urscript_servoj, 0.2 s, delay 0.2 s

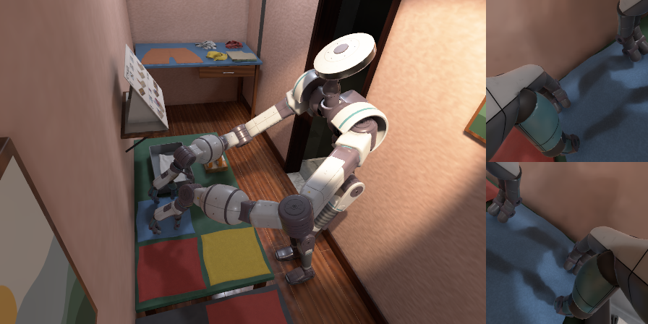R joints 65 17 -43 81 20 -73 34, 867 -45 32, 1 1 -100, 100 8 1, 54, tips 21 21 153, 30 95 155, 6 95 155. L joints 93 36 -90 82 46 -52 56, 873 142 31, 1 0 -100, -100 9 -1, 54, tips 21 -21 153, 30 -95 154, 6 -95 154. Torso joints 496. Base. Camera 861 1038 1110, -27 -74 -62, -96 29 7
servoj([1.1320, 0.2933, -0.7444, 1.4113, 0.3515, -1.2737, 0.5867]) # right
rq_move(140) # right
set_thumb([0.021, 0.021, 0.153]) # right
set_index([0.030, 0.095, 0.155]) # right
set_middle([0.006, 0.095, 0.155]) # right
servoj([1.6243, 0.6297, -1.5790, 1.4296, 0.7998, -0.9140, 0.9792]) # left
rq_move(139) # left
set_thumb([0.021, -0.021, 0.153]) # left
set_index([0.030, -0.095, 0.154]) # left
set_middle([0.006, -0.095, 0.154]) # left
set_torso([0.496])
set_base([0.000, 0.000, 0.0000])

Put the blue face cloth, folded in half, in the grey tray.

servoj([1.1282, 0.2921, -0.7450, 1.4061, 0.3486, -1.2661, 0.5866]) # right
set_middle([0.006, 0.096, 0.155]) # right
servoj([1.6183, 0.6278, -1.5787, 1.4247, 0.7944, -0.9089, 0.9802]) # left
